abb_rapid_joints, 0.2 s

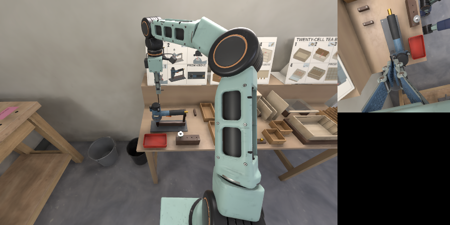R joints 7 39 53 67 -31 88 -52, 554 201 1105, -1 -2 -100, -100 -4 1, 3. Torso joints 333. Base. Camera 1 136 1473, 72 1 -70, 2 -100 0
MoveAbsJ [7.5,39.4,52.9,67.0,-31.0,88.2,-52.3], vmax, fine, tool0;
g_MoveTo 2.7;
Set_torso [333.0];
Set_base [0.0,0.0,0.0];

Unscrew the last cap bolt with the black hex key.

MoveAbsJ [10.2,42.3,59.6,66.6,-35.4,89.6,-79.5], vmax, fine, tool0;
g_MoveTo 0.0;
Set_torso [331.6];
Set_base [0.0,0.1,0.0];
